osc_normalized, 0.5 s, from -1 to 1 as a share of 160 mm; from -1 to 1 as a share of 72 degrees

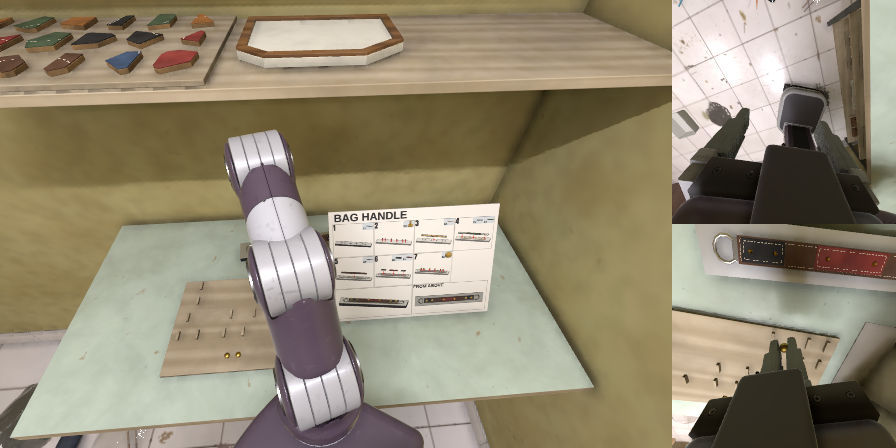R 355 -467 76, -1 1 -100, -62 -79 0, 12. L 381 218 182, 0 0 -100, 0 -100 0, 94. Base. Head -64 47. Camera -22 -73 789, 30 -61 -73, -90 -44 0

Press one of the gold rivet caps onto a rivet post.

[0.541, -0.324, -0.072, 0.003, -0.002, -0.166, 0.99, 0.000, 0.000, 0.000, 0.000, 0.000, 0.000, -1.00, 0.000, 0.000, 0.000, 0.000, 0.000]
